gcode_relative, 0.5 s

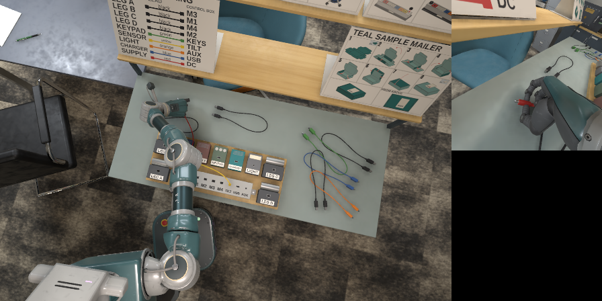R 691 -148 877, 32 1 -95, 3 -100 1, 0, tips 17 35 106, 22 55 108, 7 44 63, -10 42 56, -22 41 51. Base. Camera 237 -317 2155, 16 -1 -99, -12 -99 -1

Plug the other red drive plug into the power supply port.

G91 G1 X-14.9 Y1.1 Z40.5 A0.3 B2.1 C-2.5 S0.0
M100 (middle) 0.0 1.0 -0.9
